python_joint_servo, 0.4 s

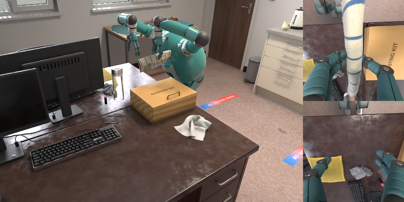R joints 145 48 -78 95 118 -97 -10, 450 -11 237, 0 0 -100, -1 100 0, 110, tips 0 -64 145, 12 63 147, -12 63 147. L joints 155 90 -89 116 -56 102 145, 405 244 264, 1 -1 -100, 10 100 -1, 23, tips 0 22 145, 12 -19 147, -12 -16 147. Torso joints 324. Base. Camera 1302 1485 810, -49 -71 -51, -83 56 1
right.servo_j([2.533, 0.845, -1.366, 1.666, 2.056, -1.690, -0.175])
right.gripper.move(0.110)
right.move_thumb(0.000, -0.064, 0.145)
right.move_index(0.012, 0.063, 0.147)
right.move_middle(-0.012, 0.063, 0.147)
left.servo_j([2.701, 1.573, -1.546, 2.028, -0.981, 1.781, 2.536])
left.gripper.move(0.023)
left.move_thumb(0.000, 0.022, 0.145)
left.move_index(0.012, -0.019, 0.147)
left.move_middle(-0.012, -0.016, 0.147)
torso.move(0.324)
base.move(0.000, 0.000, 0.000)

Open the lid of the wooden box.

right.servo_j([2.538, 0.827, -1.371, 1.647, 2.056, -1.689, -0.161])
left.servo_j([2.705, 1.599, -1.551, 2.026, -0.985, 1.803, 2.603])
left.gripper.move(0.008)
left.move_thumb(0.000, 0.001, 0.137)
left.move_index(0.012, -0.002, 0.140)
left.move_middle(-0.012, 0.000, 0.140)
